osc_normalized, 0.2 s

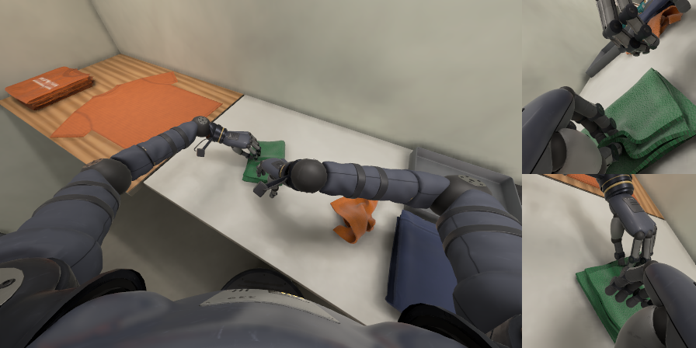R 429 20 83, 2 14 -99, 86 50 9, 70, tips 14 5 124, 21 89 125, 4 89 125, -13 90 122, -27 92 108. L 578 85 36, 5 -47 -88, 11 88 -46, 0, tips 17 -44 122, 23 -59 125, 5 -60 125, -13 -55 122, -28 -57 109. Base. Head 6 54. Camera 123 7 564, 58 6 -81, 10 -100 0

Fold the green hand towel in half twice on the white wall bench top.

[0.000, 0.000, 0.000, 0.000, 0.000, 0.000, -0.46, 0.000, 0.000, 0.000, 0.000, 0.000, 0.000, 0.000, 0.000, 0.000, 0.000, 0.000, 0.000, 0.000, 0.000, 0.000, -0.002, -0.008, 0.011, -0.019, 0.041, -0.014, 1.00, -0.012, 0.104, 0.066, 0.005, -0.056, 0.027, 0.001, -0.029, 0.016, 0.000, -0.020, 0.000, 0.000, -0.019, 0.000, 0.000, 0.000, 0.000, 0.000, 0.000]
